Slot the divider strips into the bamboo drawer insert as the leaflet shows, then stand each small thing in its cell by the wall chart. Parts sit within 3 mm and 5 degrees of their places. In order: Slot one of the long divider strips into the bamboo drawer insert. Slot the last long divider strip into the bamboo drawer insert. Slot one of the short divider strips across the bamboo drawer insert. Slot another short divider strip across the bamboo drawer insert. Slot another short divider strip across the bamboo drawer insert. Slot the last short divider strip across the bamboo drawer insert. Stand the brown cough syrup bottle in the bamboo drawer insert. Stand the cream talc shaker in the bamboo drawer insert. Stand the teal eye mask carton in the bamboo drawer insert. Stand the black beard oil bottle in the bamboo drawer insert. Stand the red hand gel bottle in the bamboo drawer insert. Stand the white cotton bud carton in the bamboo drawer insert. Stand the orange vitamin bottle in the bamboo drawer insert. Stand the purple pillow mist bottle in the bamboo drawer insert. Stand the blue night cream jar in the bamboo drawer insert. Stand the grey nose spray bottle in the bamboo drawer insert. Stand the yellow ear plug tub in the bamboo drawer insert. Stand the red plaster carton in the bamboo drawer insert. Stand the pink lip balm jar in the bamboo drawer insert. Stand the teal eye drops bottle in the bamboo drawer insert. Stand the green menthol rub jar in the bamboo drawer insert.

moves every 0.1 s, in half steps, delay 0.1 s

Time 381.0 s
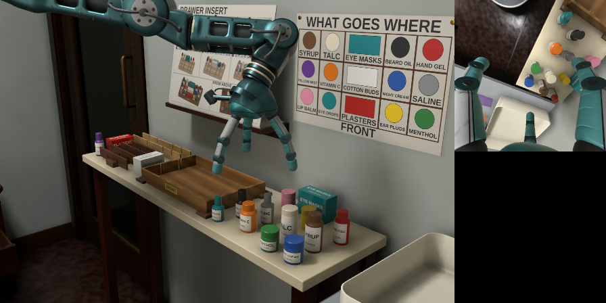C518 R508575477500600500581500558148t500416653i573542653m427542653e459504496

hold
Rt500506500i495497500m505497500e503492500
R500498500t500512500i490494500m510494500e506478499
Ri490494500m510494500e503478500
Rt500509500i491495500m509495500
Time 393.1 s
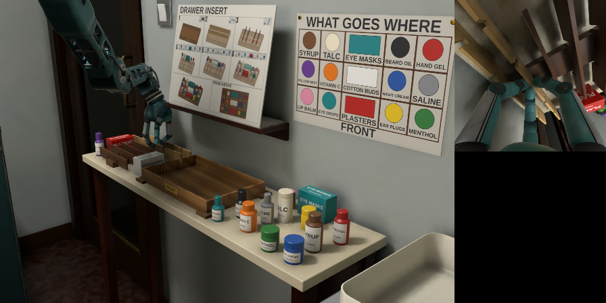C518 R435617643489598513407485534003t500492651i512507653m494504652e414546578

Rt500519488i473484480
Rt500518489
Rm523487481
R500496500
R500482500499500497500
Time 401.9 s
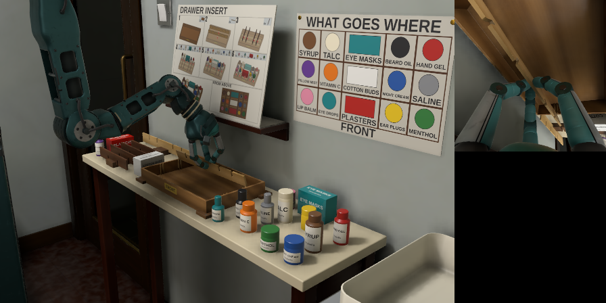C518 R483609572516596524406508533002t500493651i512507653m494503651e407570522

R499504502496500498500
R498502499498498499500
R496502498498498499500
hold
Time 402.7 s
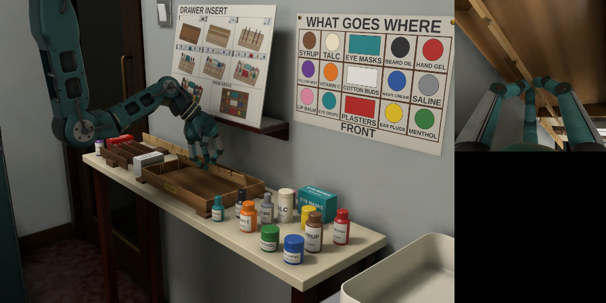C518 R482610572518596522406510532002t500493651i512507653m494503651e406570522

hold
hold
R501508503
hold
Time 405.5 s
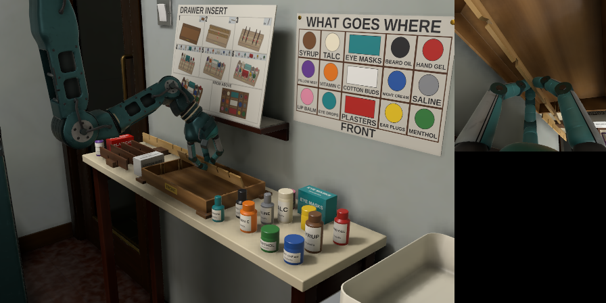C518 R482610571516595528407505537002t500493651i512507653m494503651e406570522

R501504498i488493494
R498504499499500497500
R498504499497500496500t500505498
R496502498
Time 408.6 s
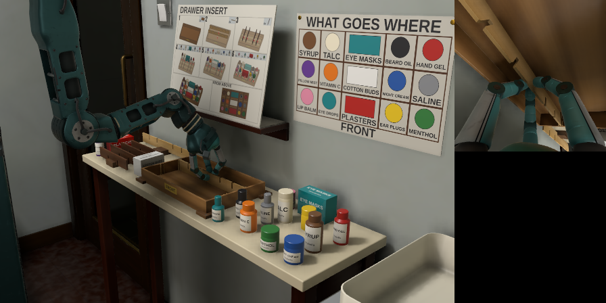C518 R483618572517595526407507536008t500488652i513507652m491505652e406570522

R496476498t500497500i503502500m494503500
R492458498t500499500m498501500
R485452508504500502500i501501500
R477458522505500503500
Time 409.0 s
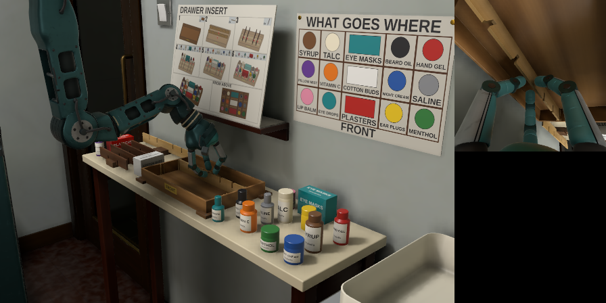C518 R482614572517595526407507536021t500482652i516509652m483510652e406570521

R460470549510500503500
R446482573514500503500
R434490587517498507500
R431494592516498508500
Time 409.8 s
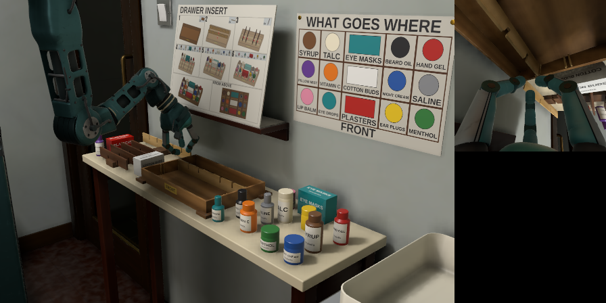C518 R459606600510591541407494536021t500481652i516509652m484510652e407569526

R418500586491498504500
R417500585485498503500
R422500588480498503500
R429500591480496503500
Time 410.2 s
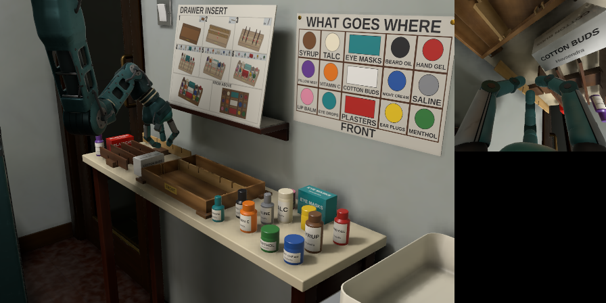C518 R444606616508592537407493536021t500481652i516509652m484510652e408567541

R449502593486496506500
R472502592493494510500
R503502592501494514500
R529502590509494518500
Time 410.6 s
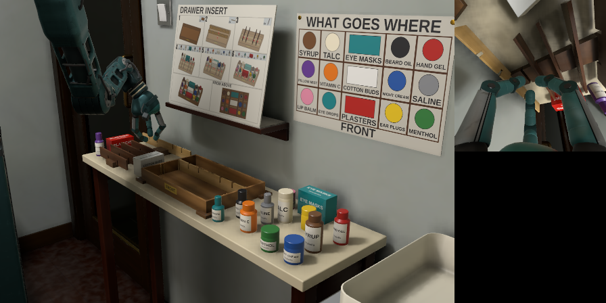C518 R431607637504597525406495534021t500481652i516509652m484510652e407558562

R540504573511496517500
R538504552511496513500
R524502526508498506500
hold
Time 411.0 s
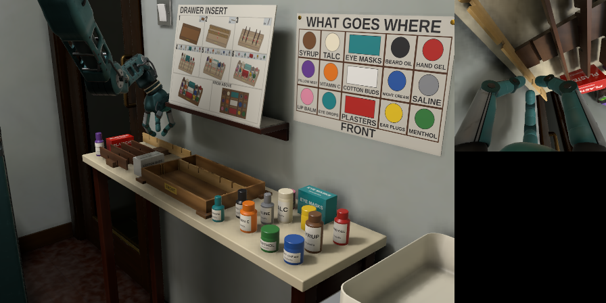C518 R436608653492595531406482530021t500481652i516509652m484510652e413549575

hold
hold
hold
hold
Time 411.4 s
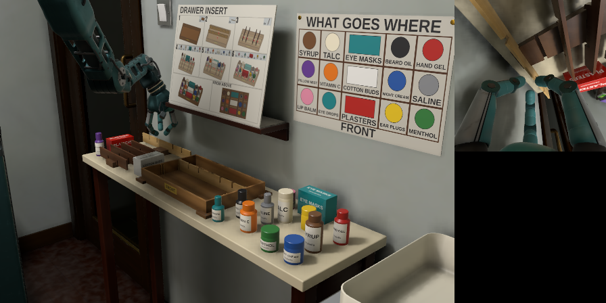C518 R437608654491594532406481530021t500481652i516509652m484510652e414548575

R504524502
R504544502
R504546502
R505534503
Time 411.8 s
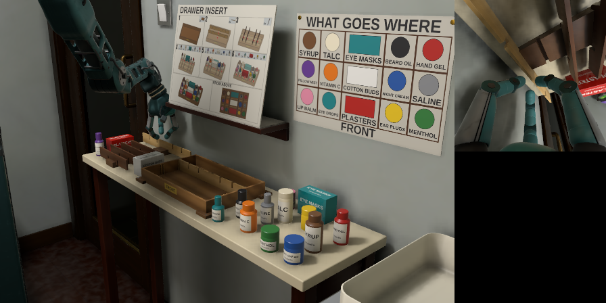C518 R438612654491594532406481530021t500481652i516509652m484510652e414547576

R504518502
hold
hold
Rt500502500i498499500m502499500
Rt500505500i496498500m504498500
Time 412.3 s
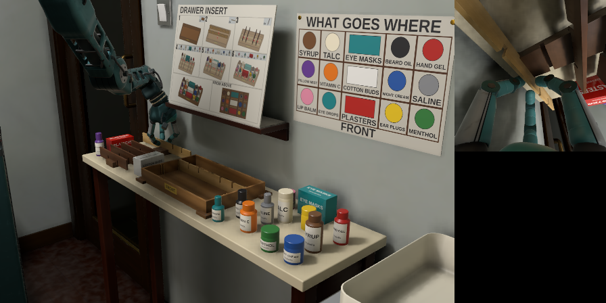C518 R438617654491594532406481530021t500481652i516509652m484509652e415546577

Rm504498500
Rt500505500i496498500m504497500
Rt500505500i496498500m504497500
Rt500505500i496498500m504497500
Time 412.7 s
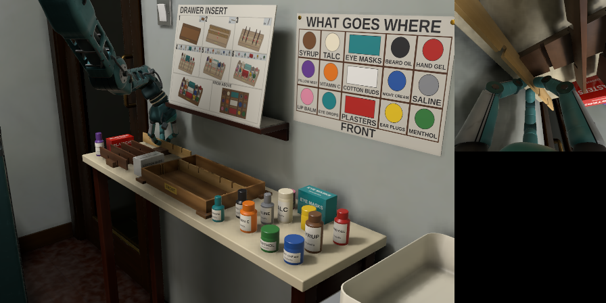C518 R438617654491594532406481530011t500487652i513507652m488507653e415546577

Rt500505500i500500499m505497500
Rt500499500i500500499m505497500
Rm506497499
Rt500504498i494497498m506497497
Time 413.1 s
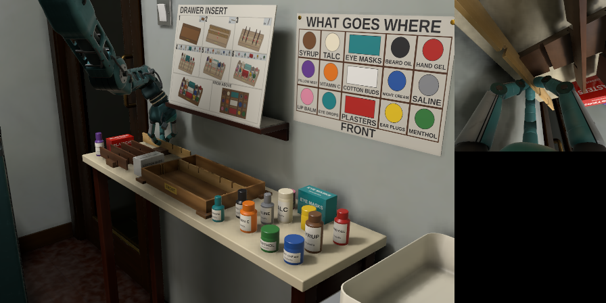C518 R438617654491594532406481530007t500490653i513508653m492505654e415546577

Rt500514493i484491491m515492489
Rt500521489i475486484m523487482
Rt500520488i473485481m525486480
Rm524486480
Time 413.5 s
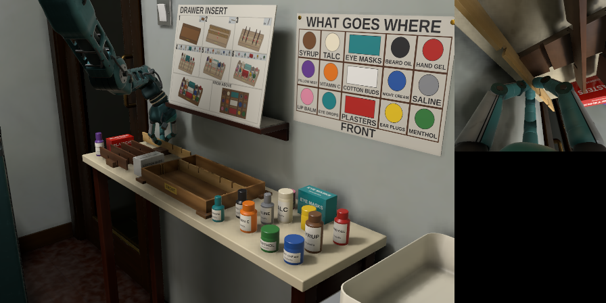C518 R438617654491594532406481530001t500494651i511506652m494503652e415546577

R502496501
R500482500
R497464496501500498500
R486460484503502490500
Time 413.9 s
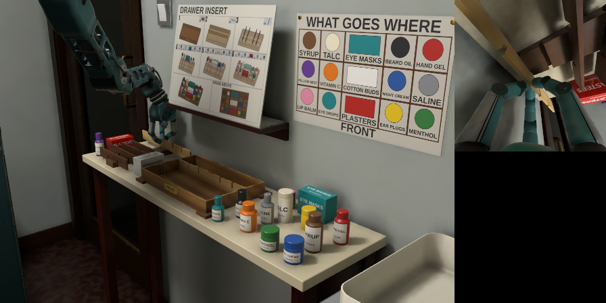C518 R438615654491594532406481530000t500494651i511506652m494503652e414547577

R474464468505504482500
R464470445506506476500
R467470426507508474500
R487474409507508483500
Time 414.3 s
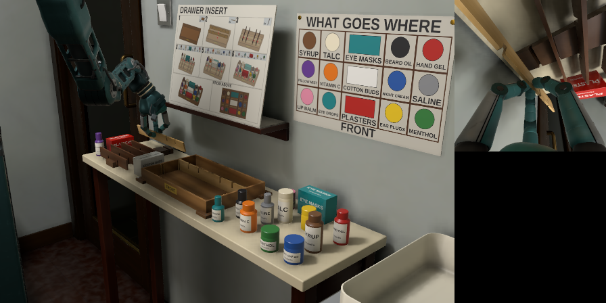C518 R434607646505593536406492532000t500494651i511506652m494503652e409555568

R509476401506506497500
R534480398502504510500
R547484398500502518500
R555488400498498521500
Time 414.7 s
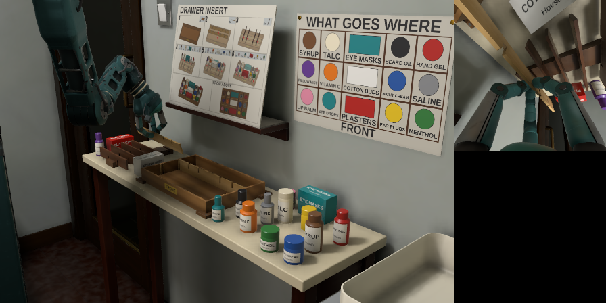C518 R437602626507592539407492536000t500494651i511506652m494503652e407565549

R557494401497498523500
R557498401495498522500
R555504400493498521500
R553508399492496519500
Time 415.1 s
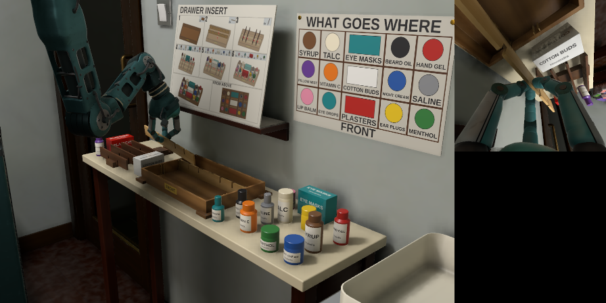C518 R447601608493592538409479535000t500494651i511506652m494503652e410568536

R551512398490496515500
R549510399490496511500
R548508401490494506500
R548506405490494502500
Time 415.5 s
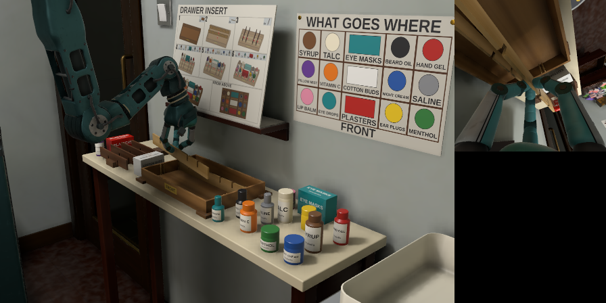C518 R459603584480593531411470533000t500494651i511506652m494503652e412569529

R543504414490496497500
R534512436491498495500
R521518461495498497500
R509514482
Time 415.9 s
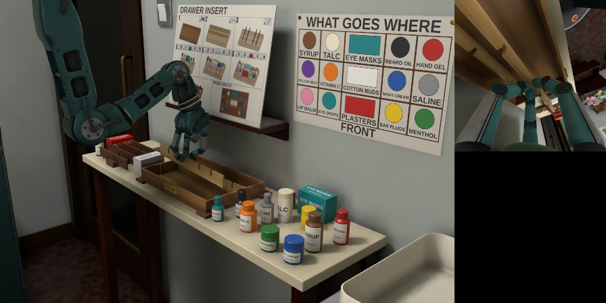C518 R467605568480595525409473532000t500494651i511506652m494503652e412569525

R503504495498500499500
hold
hold
hold
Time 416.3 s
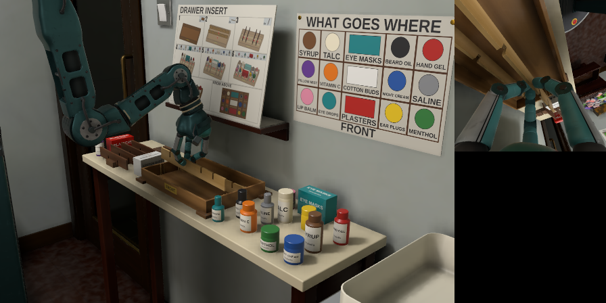C518 R468606567480595524409473532000t500494651i511506652m494503652e411569525

R502502501
Re496488498
Re493478496
Re489470494
R498502499e489466494
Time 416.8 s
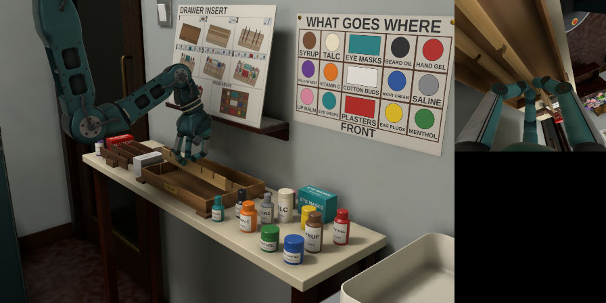C518 R468606567481595524409473532000t500494651i511506652m494503652e411567524

Re489462494
Re489460494
R500500500e491462495
Re493464496
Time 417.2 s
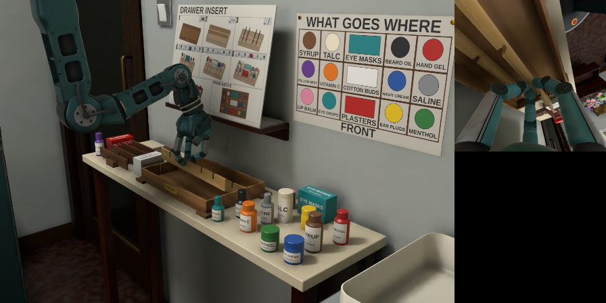C518 R468606567480595524409473532000t500494651i511506652m494503652e409559523

R500498500e495470497
Re496476498
hold
hold
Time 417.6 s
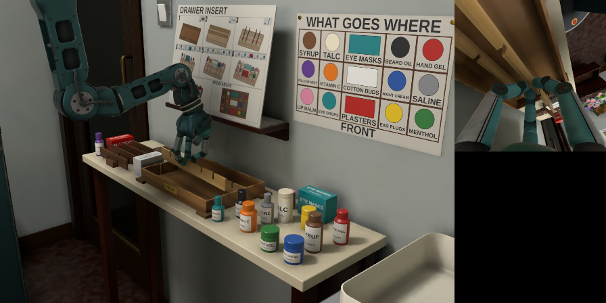C518 R468606567480595524409473532000t500494651i511506652m494503652e408553523

hold
hold
hold
R496506498500500496500
R495512497501498494500
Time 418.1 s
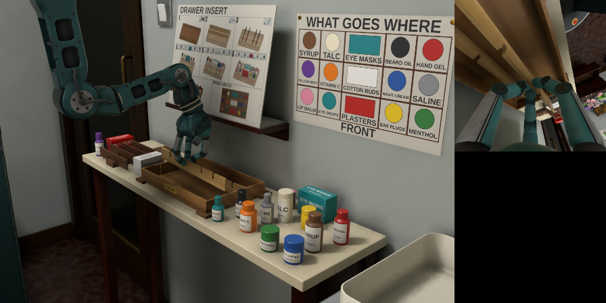C518 R468606567481595524409473532000t500494651i511506652m494503652e408553523

R496512498
R500510500
R502508501
hold
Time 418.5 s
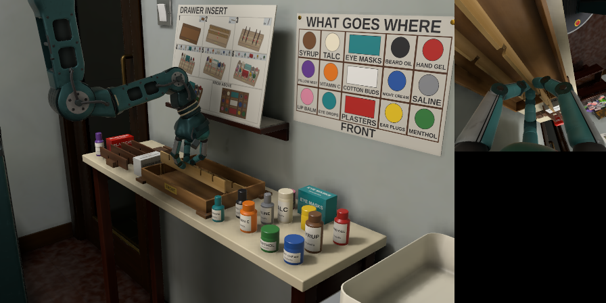C518 R467608567483595524408476531000t500494651i511506652m494503652e406553521

R504502502500498500500
hold
R503502499500500500500
R504502497500502500500
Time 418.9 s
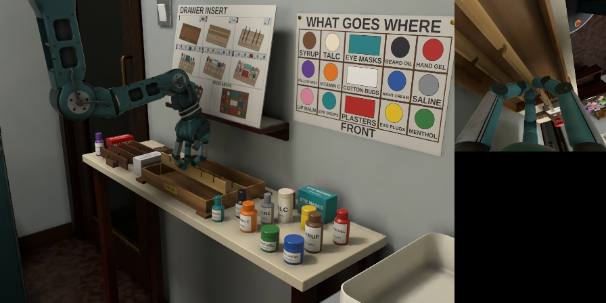C518 R468609567483595524408476531000t500494651i511506652m494503652e407553522

R504504497498502499500
R501504498
R498504499498500499500
R498504499498498499500
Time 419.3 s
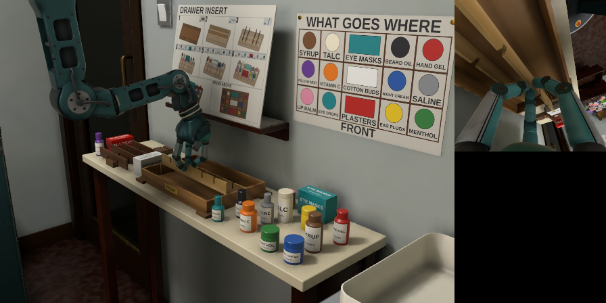C518 R468610567483596524408476532000t500494651i511506652m494503652e407553522

R496502498
R496502498
R497504501
R499506502498500499500
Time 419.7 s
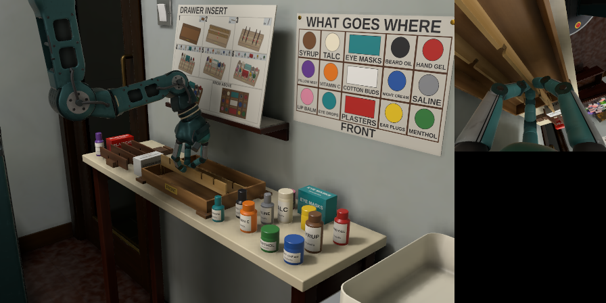C518 R468611566484596523408477531000t500494651i511506652m494503652e406553521

R501506503
hold
hold
R500498500
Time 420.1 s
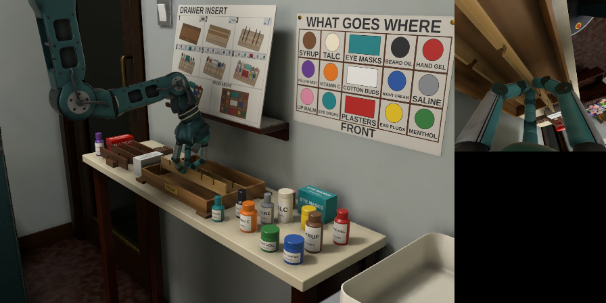C518 R468612567484596522408477531000t500494651i511506652m494503651e407553522

hold
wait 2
R500510500
R500520500
R500524500
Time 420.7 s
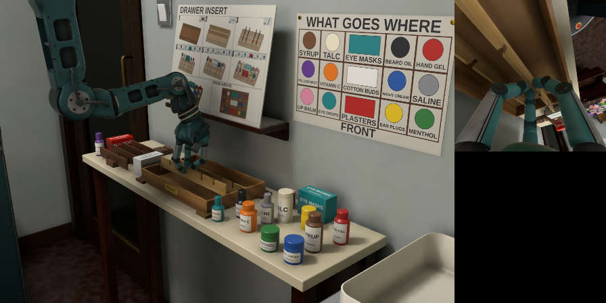C518 R468612567484596522408477531000t500494651i511506652m494503652e406553522

R500524500
R500520500
R500514500
hold
